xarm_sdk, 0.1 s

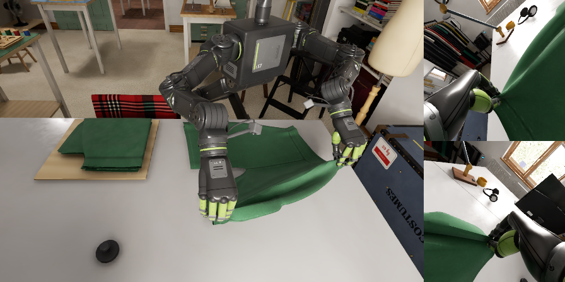R 623 -568 143, 19 -8 -98, 91 -36 21, 0, tips 18 32 123, 21 47 125, 4 45 124, -12 47 122, -27 49 109. L 626 -139 103, 20 -5 -98, -94 28 -20, 1, tips 16 -36 125, 22 -51 126, 5 -52 126, -13 -47 122, -28 -49 109. Base. Camera 852 -755 618, -64 40 -66, 51 86 3
right.set_servo_cartesian([622.6, -568.5, 143.4, 168.1, 0.1, 68.2])
right.set_gripper_position(0)
right.move_thumb(17.8, 32.5, 123.3)
right.move_index(21.1, 47.3, 124.7)
right.move_middle(3.9, 44.9, 124.2)
right.move_ring(-12.4, 47.0, 121.9)
right.move_little(-27.3, 49.1, 109.4)
left.set_servo_cartesian([625.9, -138.8, 103.2, -168.2, 0.7, -106.2])
left.set_gripper_position(10)
left.move_thumb(15.8, -35.8, 124.7)
left.move_index(21.9, -51.4, 126.0)
left.move_middle(4.6, -52.4, 126.2)
left.move_ring(-12.7, -46.9, 121.9)
left.move_little(-28.0, -49.2, 109.3)
base.move(0.0, 0.0, 0.0)

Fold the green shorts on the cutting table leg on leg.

right.set_servo_cartesian([622.7, -568.0, 143.2, 167.7, 0.3, 68.2])
right.move_thumb(19.7, 65.0, 108.2)
right.move_index(18.2, 27.4, 114.8)
right.move_middle(5.1, 37.1, 119.5)
right.move_ring(-12.4, 46.8, 121.9)
right.move_little(-27.6, 49.3, 109.3)
left.set_servo_cartesian([625.8, -138.5, 103.0, -168.3, 0.6, -106.4])
left.set_gripper_position(0)
left.move_thumb(19.7, -73.5, 105.3)
left.move_index(18.3, -28.6, 115.0)
left.move_middle(4.8, -40.2, 119.7)
left.move_ring(-12.7, -47.3, 121.7)
left.move_little(-27.8, -49.4, 109.3)
base.move(0.1, 0.0, 0.0)
